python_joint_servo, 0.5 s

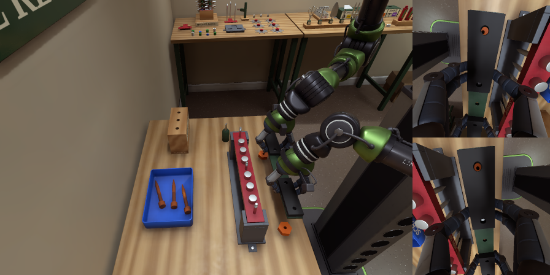R joints -46 -25 122 -29 -69 -131, 303 -61 125, 0 0 -100, -100 -1 0, 33, tips 0 -24 144, 12 26 146, -12 26 146. L joints -40 -29 124 -28 -66 -134, 302 95 124, 0 0 -100, 100 1 0, 33, tips 0 24 144, 12 -26 147, -12 -26 146. Torso joints 809. Base. Camera 513 455 684, 2 -72 -69, -100 1 -3
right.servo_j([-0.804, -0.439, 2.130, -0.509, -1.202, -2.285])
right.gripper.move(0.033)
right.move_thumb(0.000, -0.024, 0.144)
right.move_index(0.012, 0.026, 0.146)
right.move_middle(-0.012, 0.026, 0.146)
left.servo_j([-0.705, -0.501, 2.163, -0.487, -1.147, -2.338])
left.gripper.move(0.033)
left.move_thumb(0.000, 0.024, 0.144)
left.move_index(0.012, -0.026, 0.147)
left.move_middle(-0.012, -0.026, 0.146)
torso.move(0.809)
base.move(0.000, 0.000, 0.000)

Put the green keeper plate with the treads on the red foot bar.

right.servo_j([-0.630, -0.262, 2.200, -0.393, -1.357, -2.560])
right.gripper.move(0.019)
right.move_thumb(0.000, 0.006, 0.130)
right.move_index(0.012, -0.001, 0.136)
right.move_middle(-0.012, -0.001, 0.136)
left.servo_j([-0.528, -0.318, 2.240, -0.353, -1.317, -2.618])
left.gripper.move(0.019)
left.move_thumb(0.000, -0.005, 0.131)
left.move_index(0.012, 0.002, 0.137)
left.move_middle(-0.012, 0.002, 0.136)
base.move(0.000, 0.000, 0.001)
